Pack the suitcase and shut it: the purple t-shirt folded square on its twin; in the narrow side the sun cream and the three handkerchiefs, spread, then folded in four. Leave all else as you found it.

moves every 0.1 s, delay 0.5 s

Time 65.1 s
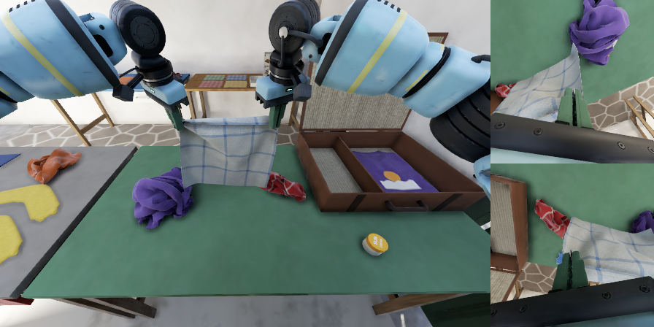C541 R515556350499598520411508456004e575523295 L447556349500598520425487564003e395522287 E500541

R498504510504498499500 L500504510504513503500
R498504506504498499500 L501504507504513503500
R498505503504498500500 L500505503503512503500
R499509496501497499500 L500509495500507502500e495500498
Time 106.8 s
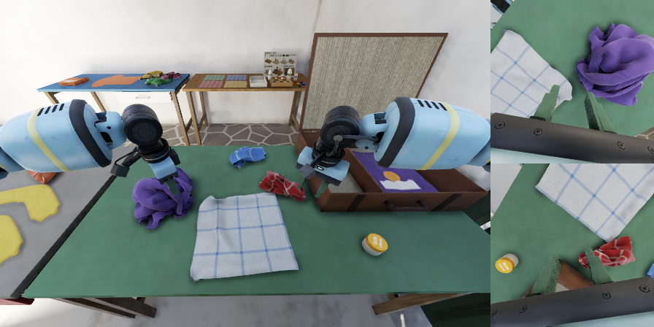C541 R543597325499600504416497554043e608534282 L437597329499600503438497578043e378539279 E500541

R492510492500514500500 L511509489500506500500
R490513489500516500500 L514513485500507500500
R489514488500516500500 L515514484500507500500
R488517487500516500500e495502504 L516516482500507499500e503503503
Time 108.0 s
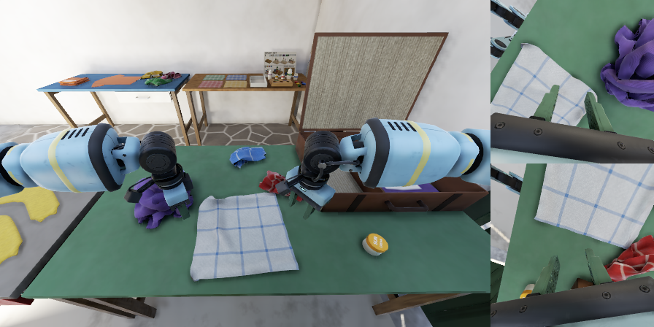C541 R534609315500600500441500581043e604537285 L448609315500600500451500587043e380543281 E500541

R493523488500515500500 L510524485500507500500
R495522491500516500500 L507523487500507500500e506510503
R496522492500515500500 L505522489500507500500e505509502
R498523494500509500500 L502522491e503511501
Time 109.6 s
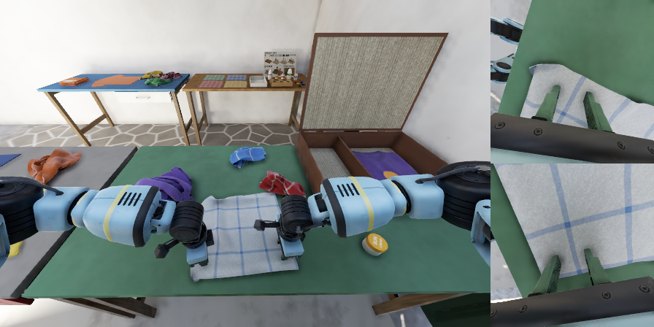C541 R526644301500600500490500600040e595557290 L459643297500600500473500596040e389562286 E500541

R500502485 L500502487
R499502482 L500501484
R499502480 L500501483
R499502479 L500501483
R500502478 L500501482
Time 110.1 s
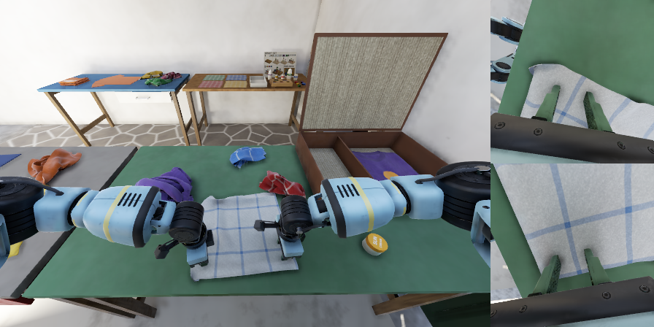C541 R526644301500600501490499599040e595557290 L460644297500600501473499596041e389562286 E500541

R500502479 L500501482
R500502480e499502501 L501501483
R499502482 L501501485499500499500e500501500
R499502485 L500501487
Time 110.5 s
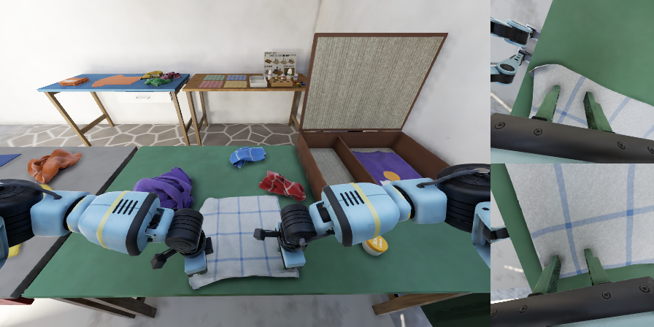C541 R525644294500600501490499599040e596558290 L460644291500600501473499596041e388563285 E500541

R500502488 L500501490
L500501494
R501502497
hold
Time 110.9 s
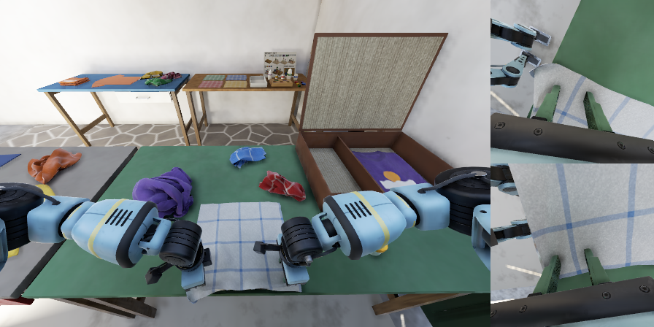C541 R525644286500600501490499599040e596559290 L460643284499600501473499596041e388565284 E500541

hold
R501494499 L500494500
R501486500 L499487501
R501482503 L499483503
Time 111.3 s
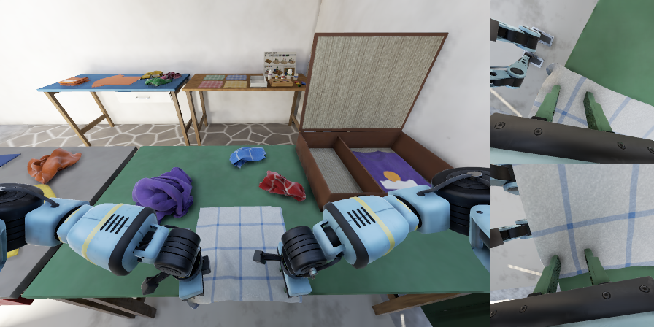C541 R524644281500600501490499599040e595560290 L460643280500600500473500596041e388565284 E500541

R501483505 L498484504
R502488509500501500500 L497488510500503500500
R503492515500502500503 L497492516500505500503
R503494525500502500500 L496495525500506501500
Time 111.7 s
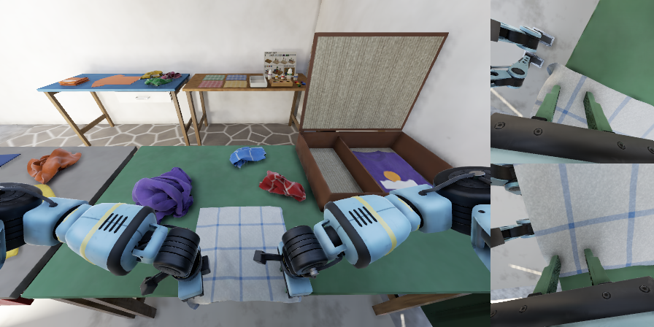C541 R525642280500600500490500600040e595559290 L460642280500600500473500596040e388564284 E500541

R503494533500502500500e502490500 L495495534500506501500
R503495540500502500500e500490501 L494496540500506500500
R503496544500502500500e498493502 L493496544500505500500
R504496547500502500500e497496502 L493496547500505500500
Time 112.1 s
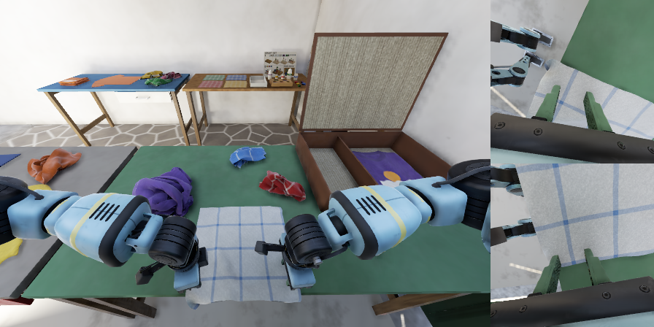C541 R525636283500600500491500600040e597555289 L459636282500600500475500597040e386560284 E500541

R504497547500502500504e494498503 L494497547500506500504
R503498546e491499505 L494497546501506500500
R502499542500502500500e489501506 L495499542501506500500
R502499536e490501505 L496500535500506500500
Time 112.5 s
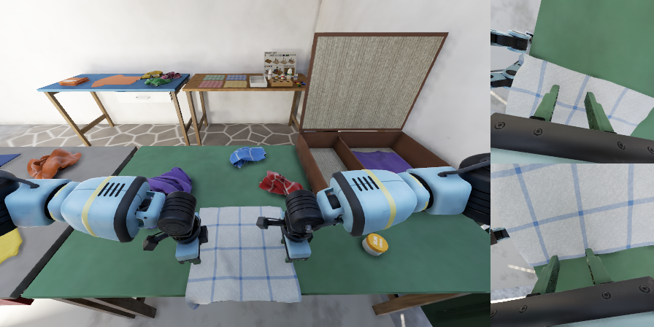C541 R527633299500600500494500600043e598551289 L457633298500600500485500599043e385556285 E500541

R502500529501502500500 L497500529500505500500
R501508523 L498508522
R500516519 L499516517
R499521514 L499522513
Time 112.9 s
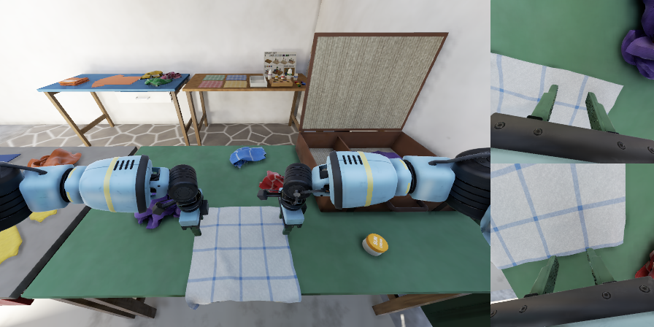C541 R528632317500600500496500600047e595550291 L454632316500600500492500600047e388554286 E500541

R499522509 L500523509e509510503
R500518505 L500518504e506507502
R501513502 L501511501e503505500
R500508500 L500507500e501503499
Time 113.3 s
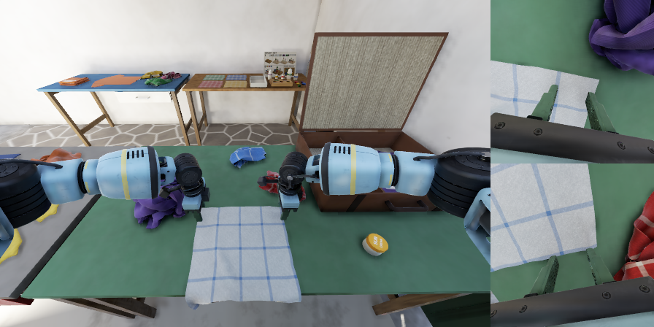C541 R529634331500600500499500600047e591551293 L452634330500600499499501600047e392555289 E500541

R499506499 L500504500
L500504500
hold
R500503500
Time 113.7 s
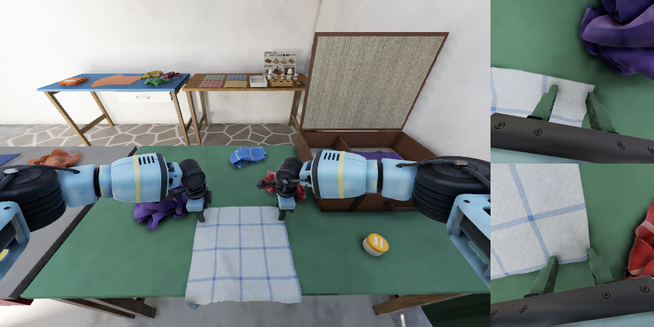C541 R529642335500600500499500600047e587557294 L452642334500600500499500600047e396559290 E500541

hold
L499504500
R499503504 L498504504
R498503509 L497504509
R497503513 L496504514
R497503516 L495504516
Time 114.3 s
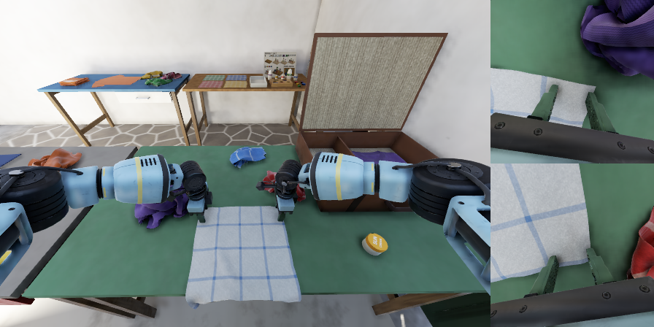C541 R529644335500600501499499600047e586558294 L452643334500600500499500600047e397560291 E500541

R496503518 L495505518
R496503519 L494505518
R496503518 L494505518
R497503517 L494505517
R497503514 L495505513
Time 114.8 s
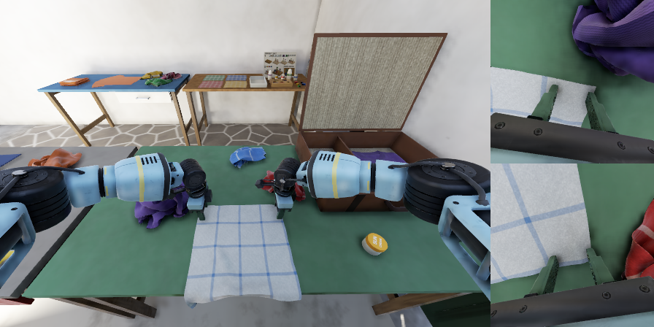C541 R528644339500600500499500600047e584559295 L452643338500600500499500600047e398561291 E500541

R498503511 L496505510
L498505506
R500503503
hold
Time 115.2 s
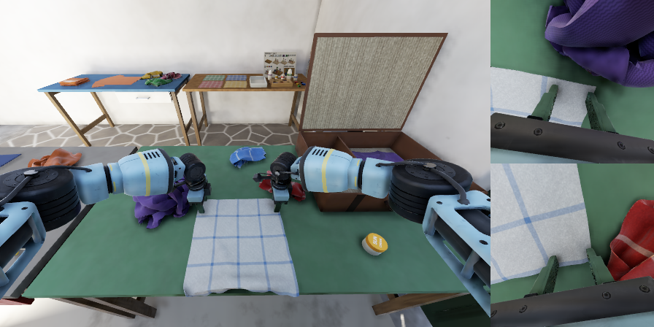C541 R526644346500600500499500600047e578560297 L450643345500600500499500600047e401562293 E500541

hold
R500500501 L499502501
R499496502500500500497 L499499502499500500497
R499492503 L499494503
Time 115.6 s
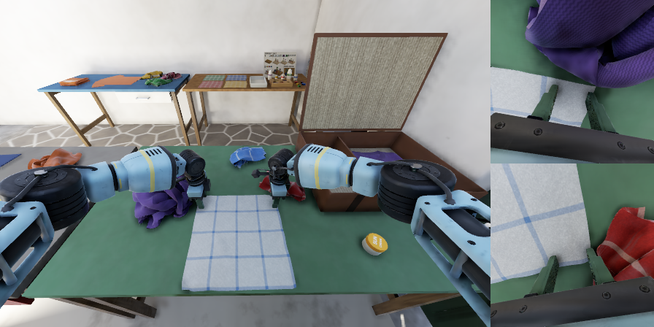C541 R525644350500600500499500600047e574562297 L448643350500600500499500600047e404563293 E500541

R498489502 L500490502
R499489501 L500490501e499492501
R499492501 L501494501e500493501
L501497501
hold
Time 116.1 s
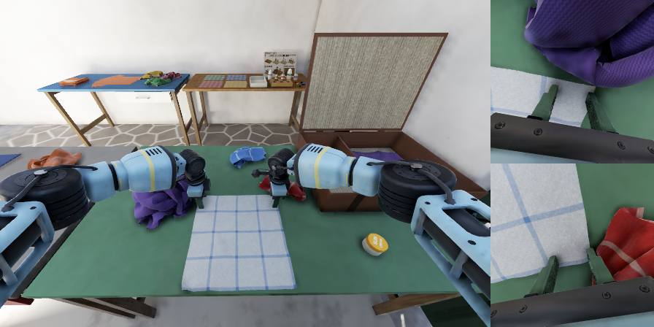C541 R525643350500600500499500600047e574561297 L448643350500600500499500600047e404562293 E500541

hold
hold
hold
R500500500
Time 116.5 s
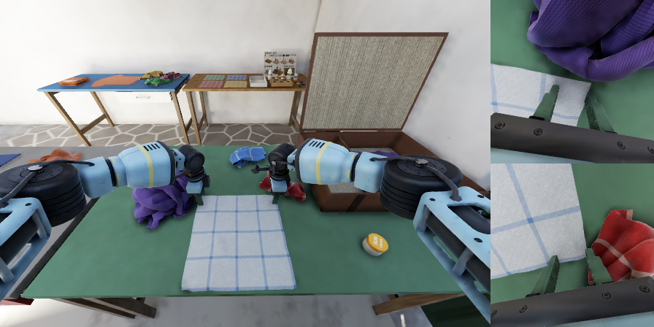C541 R525639351500600501499499600044e574559297 L448639350500600500499500600044e404560293 E500541

L500501499
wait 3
R501505501499500500497 L498506502
R502510501 L497510504
R501513501 L498511503
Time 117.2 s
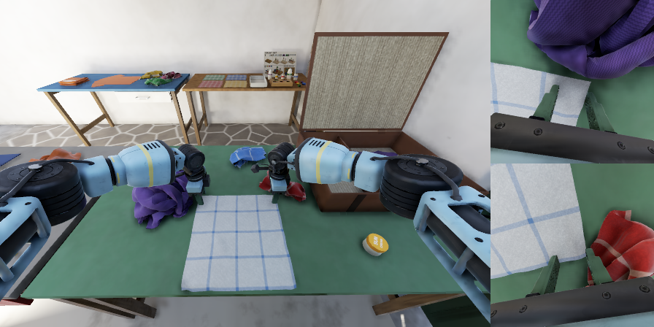C541 R525638351500600500499500600044e574558297 L448638350500600500499500600044e404559293 E500541

R501511501 L500509502
R500509500 L500508500
R500507500 L500506500
R500505500 L500506499500501500497
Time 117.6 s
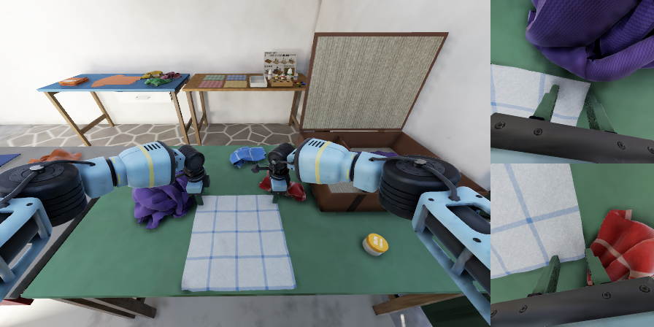C541 R525639351500600500499500600041e574559297 L448640351500600499499501600044e404560293 E500541

R500505500500500500500
hold
hold
hold
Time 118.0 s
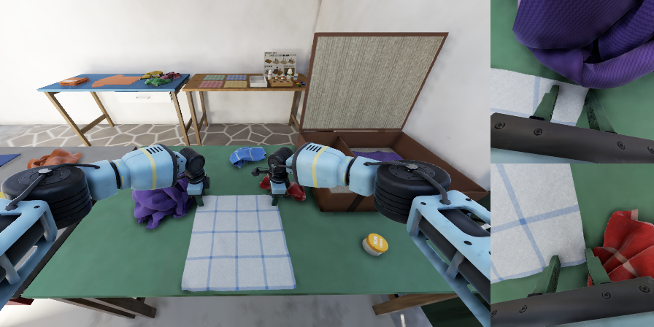C541 R525643352500600500499500600041e572562297 L447642352500600500499500600044e405562294 E500541

hold
R500505498500500500491 L500506498499500500491
R500505496500500500490 L500506496499500500490
R500505494499500500490 L500506494499500500490
R501505494499500500490 L499506493499500500490
R501505493500500500490 L499506492499500500490
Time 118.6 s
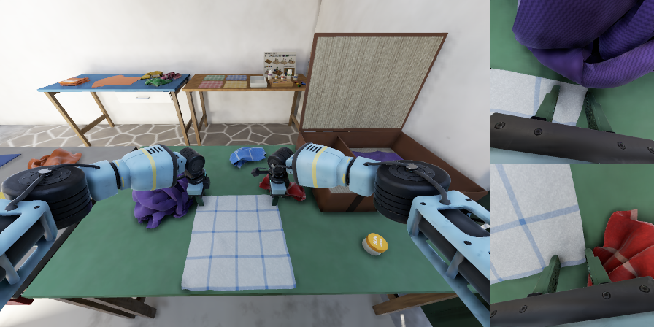C541 R525643352500600500499500600041e572562297 L447642352500600501499499600041e405562294 E500541

R501505493500500500490 L499506492499500500490
R501505493 L499506492499500500490
R501505495499500500494 L499506493499500500494
R501505495499500500494 L499506495499500500495
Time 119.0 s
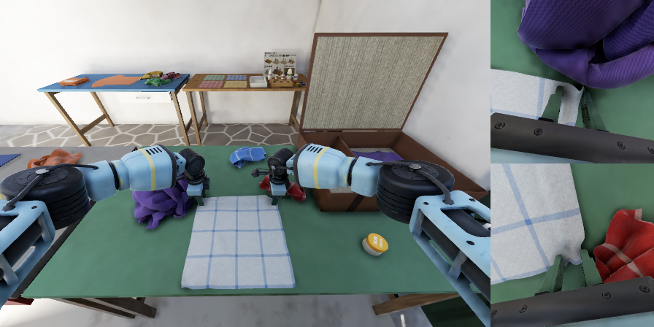C541 R525643350500600500499500600022e573562297 L448642351500600501499499600024e404562293 E500541

L499506497
R501504498 L499506497
L499505497
hold
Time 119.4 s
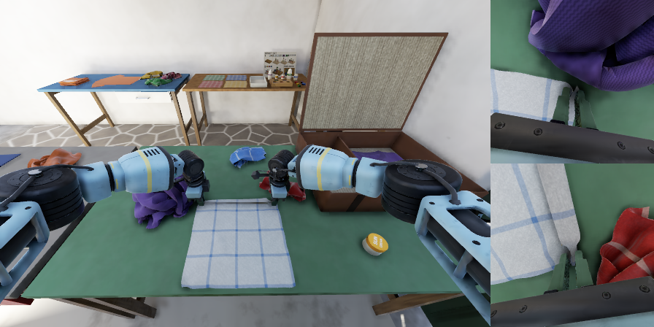C541 R525643348500600501499499600006e576561297 L448642348500600501499499600006e402562293 E500541

hold
hold
hold
hold
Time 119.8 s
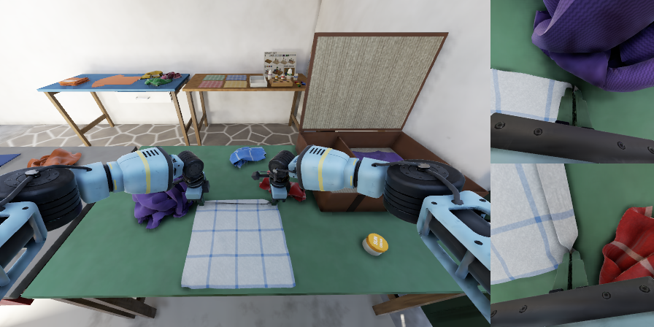C541 R525643347500600501499499600002e576561297 L448642347500600501499499600003e401562292 E500541

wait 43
R501503499
L498504498
hold
hold
L499504499
hold
R501502498
R501497496501500500500 L499498496501500500500
R501490494502500500500 L499492493502500500500
R501483491503500499500e512483499 L500484490503500500500
R501480488503500499500 L500480488503500501500e487483496
R501480487503500500500 L500479487503500501500
R502481487503500500500 L501481487503500500500
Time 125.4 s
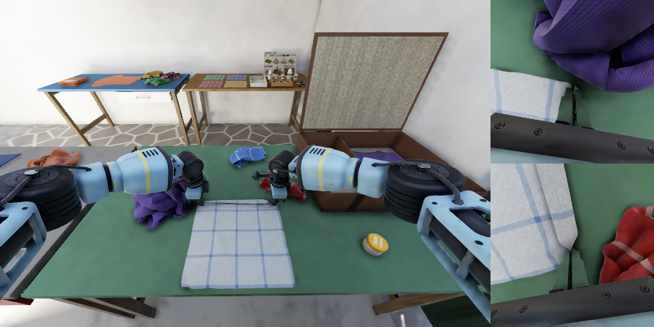C541 R525643347500600500499500600002e577561296 L448642347500600500499500600003e401562292 E500541

R502484487503500500500 L501484486503500500500
R501485486502500500500 L500484487503500500500
R501486486502500500500 L500486486503500500500
R501487485503500500500 L500487485503500500500
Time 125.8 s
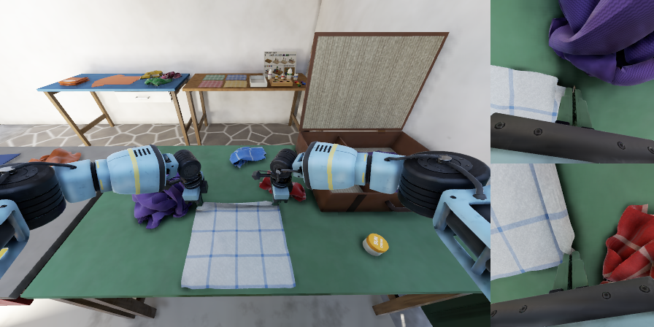C541 R525638344500600504499496600002e582555296 L448638343500600504500496600003e396557290 E500541

R501488483503500500500 L500488483502500500500
R501489481503500500500 L500489482503500500500
R501489479504500500500 L500490478504500500500
R502490475504500500500 L500491475504500500500e489492492
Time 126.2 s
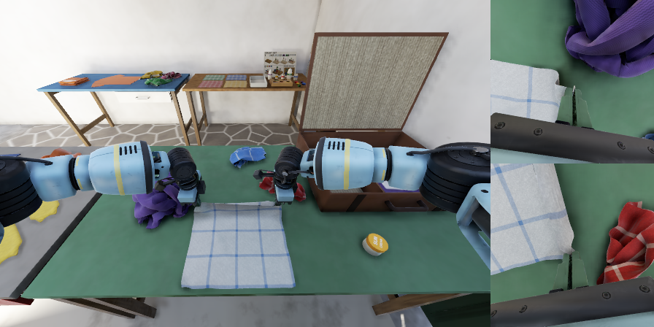C541 R526629337500600509499491600002e588549294 L448629337500600510499490600003e390552288 E500541

R502492472504500499500 L501492473504500500500
R502494472504500499500 L501494471504500500500
R501499470504500500500 L501499469504500500500
R502503470504500500500 L501503470504500501500
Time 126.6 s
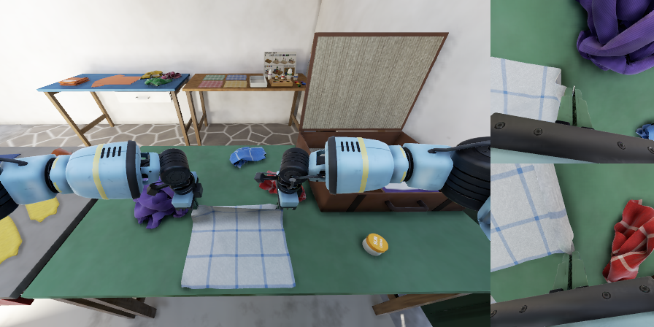C541 R526624330500599514499486599002e593545292 L449623330500599514499486599003e385549285 E500541

R502506471504500500500e504502498 L501506471504500501500
R502508474505500500500e502503499 L501507473505500500500
R501508477504500500500 L500508477504500500500
R501509480503500500500 L500510480503500500500
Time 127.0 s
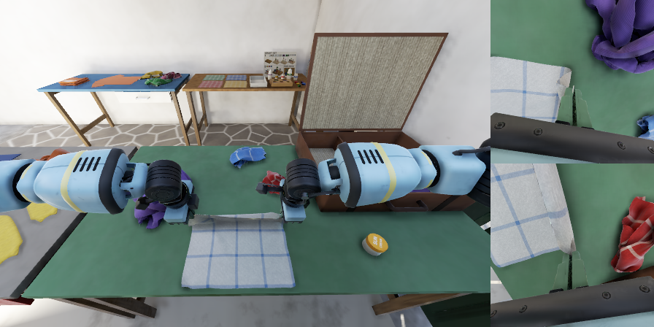C541 R526620318500598521499479598002e598543290 L449620318500598521499479598003e379547281 E500541

R501512482503500499500 L500512482503500500500e501508500
R501513484503500499500 L500512484503500500500
R501513485503500500500 L501512485503500500500
R501513486503500500500 L501514486503500500500
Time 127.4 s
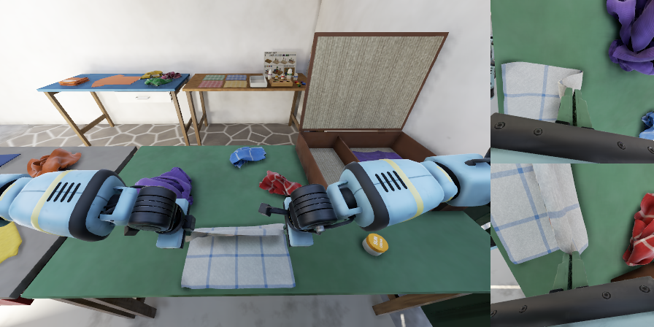C541 R527622306499596528499472596002e600544288 L450622305500596528500472596003e377549279 E500541

R501515487503500500500 L501516486503500500500
R501517486503500500500 L500517486503499500500
R501518486503500500500 L500518486503500500500
R501518488503500500500e493516501 L500518487503500500500
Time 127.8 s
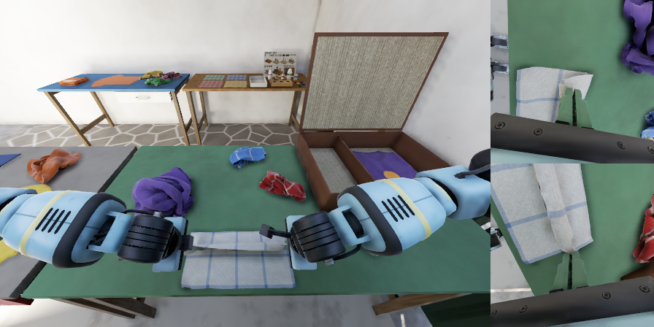C541 R527626298500594533499467594002e599548289 L450626297500594533500467594003e377553278 E500541

R501517490503500499500e492514501 L500516490503500500500
R501514492503500499500e494513500 L500514492503500500500
R501508496e497508500 L500508496
L500503498
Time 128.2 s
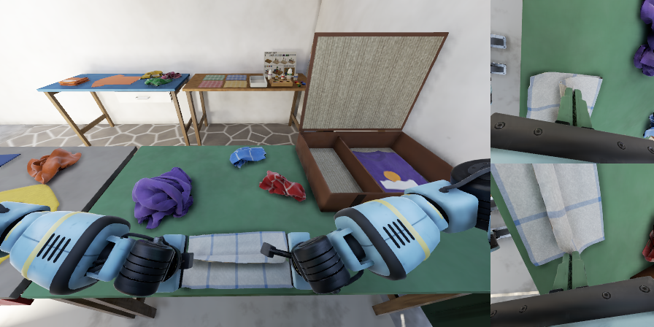C541 R528633292499593538499462593002e598555289 L451633291500593537499463593003e378560278 E500541

hold
hold
R500495502 L500492505
R500490505 L499483511
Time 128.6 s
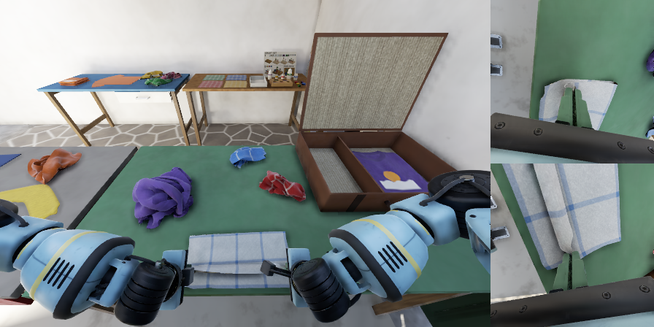C541 R528640287500591542499458591002e595562289 L451640286500591542499458591003e379567277 E500541

R500487507 L499478514
R500488507 L499478514e498479503
R501490506 L499481512
R501494504 L499488508
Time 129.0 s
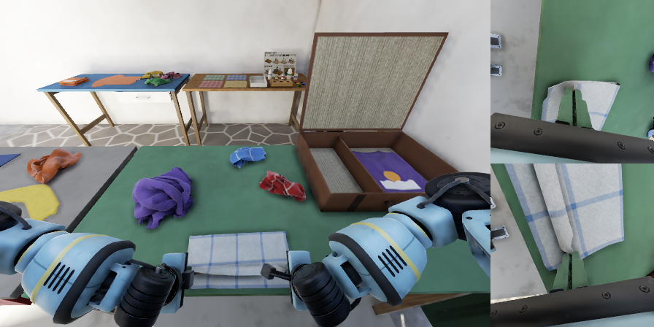C541 R528641287500591542499458591002e595563289 L451641286500591542499458591003e379567277 E500541

R500500501 L499499503
R500504498 L500508499
R500509496 L500517496
R501512495 L500521494
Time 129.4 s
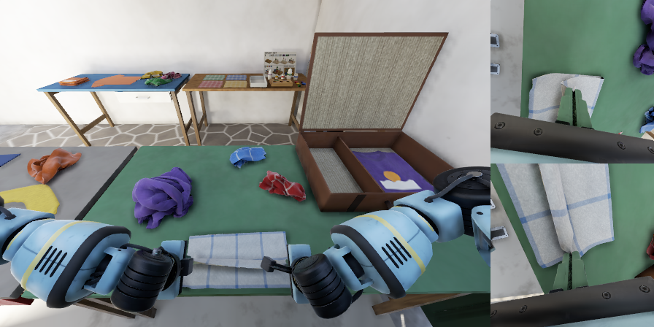C541 R528636289500591542499458591002e596559289 L451632291500591542499458591003e378560278 E500541

R501512495 L500521494
R500510496 L500518495
R500506498 L499511497
hold
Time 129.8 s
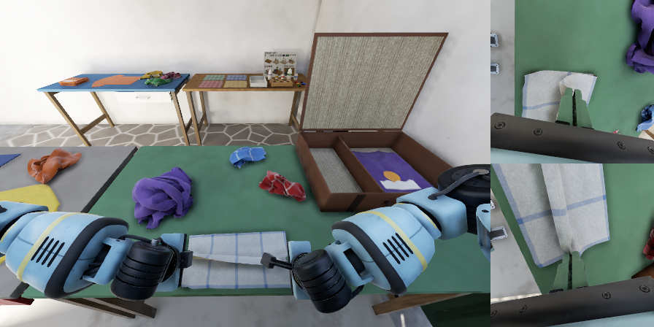C541 R528635290500591542499458591002e597558289 L451631293500591542499458591003e378559278 E500541

L499505498
hold
hold
hold
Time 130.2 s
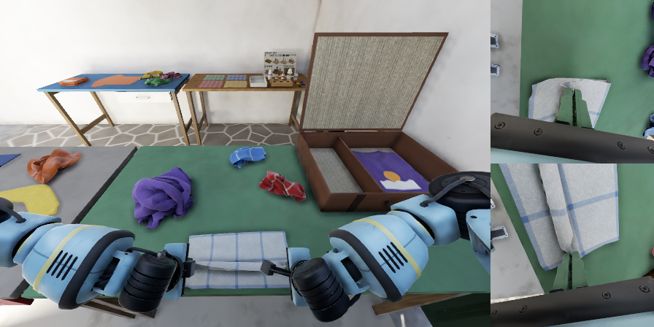C541 R528640288500591542499458591002e596562289 L451639291500591542499458591003e379565278 E500541

R500496505497500500500 L499499506497500501500
R500492510494500500500e505483501 L498493511494500501500
R500488515493500500500e505478501 L499486516493500501500
R499486517492500500500e505478500 L499481517492500501500
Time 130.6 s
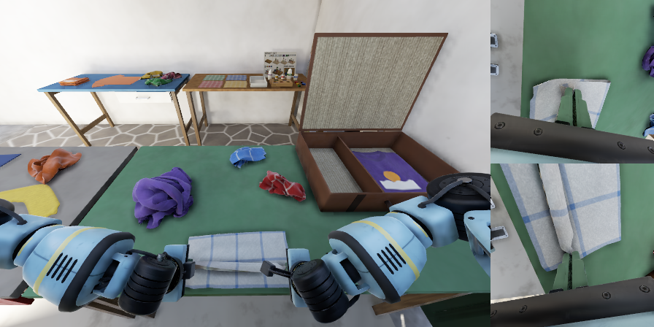C541 R528640288500591542499458591002e596563289 L451639290501591543499457591003e379565278 E500541

R499484518492501500500e505478500 L499479519492500500500
R499483520493500500500 L499478521492499500500
R499484520493500500500 L499480521492500500500
R500483520492500500500 L499480521493500500500
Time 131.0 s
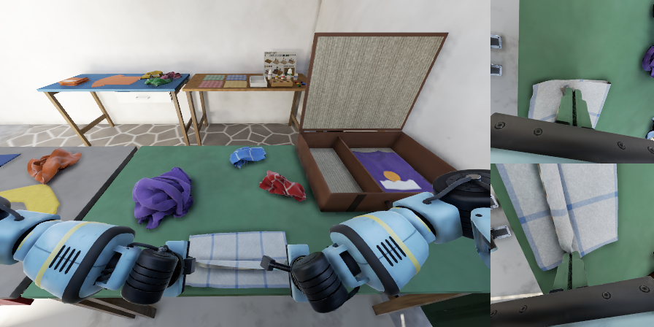C541 R528639290500592538499462592002e597559289 L450638292500592538500462592003e378563278 E500541

R499481521491500500500 L499481522492500500500e504482504
R499480522491500500500 L499481524491500501500
R499480523491500500500 L499482526491500501500
R499480522491500500500 L499483525491500500500
